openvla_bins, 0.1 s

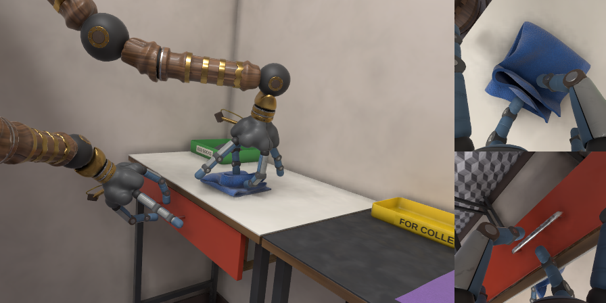R -193 159 988, 60 56 57, 56 -80 21, 34, tips 0 -27 179, 146 0 157, 0 27 179, -146 0 157. L 42 70 983, -26 88 41, -46 -48 74, 40, tips 0 29 179, 137 0 165, -1 -31 176, -135 0 166. Base. Camera 1096, 8 -98 -19

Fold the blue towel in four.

133 132 132 128 128 128 44 128 128 128 128 128 128 128 128 128 128 128 128 133 128 122 128 128 128 93 128 130 128 128 128 128 128 129 127 129 128 129 128 128 128
